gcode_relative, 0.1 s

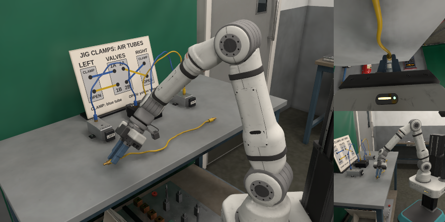R 527 -147 45, 61 40 -68, -55 83 0, 13. Base. Camera 348 659 598, -1 -90 -43, -100 2 -3

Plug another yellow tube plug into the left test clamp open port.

G91 G1 X3.9 Y-8.4 Z15.0 A-4.4 B3.8 C1.8 S0.0
